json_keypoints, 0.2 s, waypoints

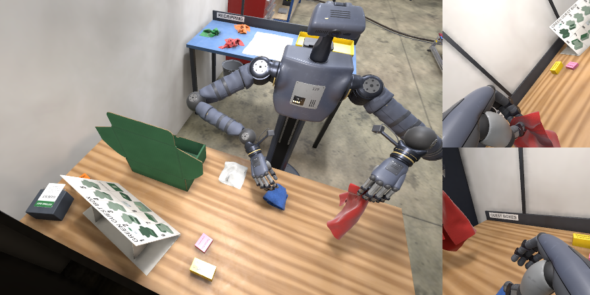R 468 -46 171, 9 71 -69, 97 8 21, 35, tips 15 22 124, 21 72 126, 4 72 126, -13 73 122, -28 74 109. L 531 214 339, 22 -13 -97, -83 49 -26, 0, tips 16 -41 123, 21 -55 125, 4 -56 124, -13 -52 122, -28 -53 110. Base. Camera 1003 -134 962, -62 -18 -76, -30 95 2
{"right": {"points": [457.0, -131.6, 254.5, 441.5, -48.0, 165.5, 494.8, -43.7, 177.1], "thumb": [14.8, 22.1, 124.5], "index": [20.9, 71.6, 125.6], "middle": [4.1, 72.1, 125.6], "ring": [-12.7, 72.7, 121.6], "little": [-28.0, 74.3, 109.3]}, "left": {"points": [504.6, 229.8, 455.2, 522.7, 219.1, 336.6, 539.4, 209.3, 341.7], "thumb": [16.1, -41.2, 122.7], "index": [21.1, -55.3, 124.6], "middle": [3.9, -55.8, 124.3], "ring": [-12.8, -51.6, 122.0], "little": [-27.7, -53.4, 109.6]}, "base": [0.0, 0.0, 0.000]}

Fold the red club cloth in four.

{"right": {"points": [457.0, -131.6, 254.5, 441.4, -48.1, 165.5, 494.9, -43.8, 177.1], "thumb": [14.9, 22.2, 124.5], "index": [20.9, 71.4, 125.6], "little": [-28.0, 74.4, 109.3]}, "left": {"points": [504.4, 229.9, 455.5, 522.6, 219.1, 336.9, 539.3, 209.4, 342.0], "thumb": [16.6, -48.0, 120.4], "index": [20.6, -49.6, 122.6], "middle": [4.0, -55.0, 124.3], "ring": [-12.8, -51.5, 122.0], "little": [-27.6, -53.4, 109.7]}}
